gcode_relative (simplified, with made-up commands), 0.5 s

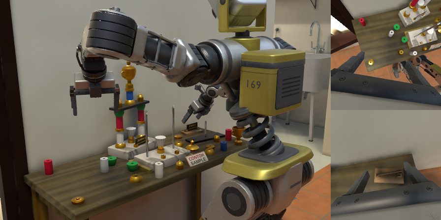R 564 -330 73, 64 2 -77, 4 -100 0, 93. L 317 341 276, 37 -20 -91, -48 -88 0, 110. Base. Camera -617 893 532, 72 -65 -24, -67 -74 -1

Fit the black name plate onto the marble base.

T1 G91 G1 X1.0 Y-0.7 Z-3.6 A0.1 B0.0 C-0.3 S93.3
